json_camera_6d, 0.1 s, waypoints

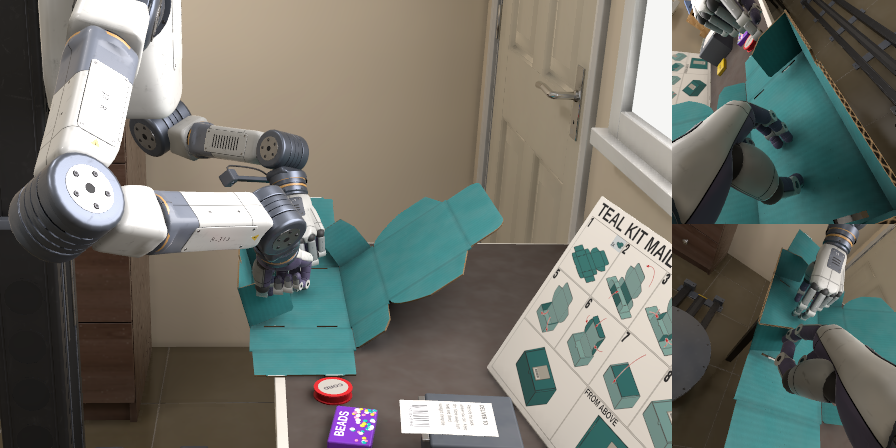R -95 129 1528, -3 91 41, 10 -41 91, 0, tips 33 78 94, 28 108 122, 5 40 64, -10 38 59, -22 37 54. L -69 91 1754, 11 93 35, -17 -33 93, 40, tips 15 -19 124, 23 -74 126, 6 -74 126, -10 -40 66, -22 -39 60. Base. Camera 720, 3 -94 -35
{"right": {"position": [-0.095, 0.129, 1.528], "rotation": [-0.994, -0.073, 0.078, 0.101, -0.405, 0.908], "gripper": 0.000, "thumb": [0.033, 0.078, 0.094], "index": [0.028, 0.108, 0.122], "middle": [0.005, 0.040, 0.064], "ring": [-0.010, 0.038, 0.059], "little": [-0.022, 0.037, 0.054]}, "left": {"position": [-0.069, 0.091, 1.754], "rotation": [-0.979, 0.165, -0.118, -0.167, -0.326, 0.930], "gripper": 0.040, "thumb": [0.015, -0.019, 0.124], "index": [0.023, -0.074, 0.126], "middle": [0.006, -0.074, 0.126], "ring": [-0.010, -0.040, 0.066], "little": [-0.022, -0.039, 0.060]}, "base": [0.000, 0.000, 0.000]}

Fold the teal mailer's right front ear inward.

{"right": {"position": [-0.105, 0.118, 1.556], "rotation": [-0.994, -0.074, 0.077, 0.101, -0.420, 0.902], "gripper": 0.000, "thumb": [0.033, 0.078, 0.095], "index": [0.028, 0.111, 0.121], "middle": [0.005, 0.040, 0.065], "ring": [-0.010, 0.037, 0.060], "little": [-0.022, 0.037, 0.054]}, "left": {"position": [-0.070, 0.101, 1.761], "rotation": [-0.980, 0.156, -0.121, -0.165, -0.315, 0.935], "gripper": 0.034, "thumb": [0.015, -0.023, 0.123], "index": [0.023, -0.073, 0.125], "middle": [0.006, -0.073, 0.126], "ring": [-0.010, -0.040, 0.063], "little": [-0.021, -0.039, 0.057]}, "base": [0.000, 0.000, 0.000]}
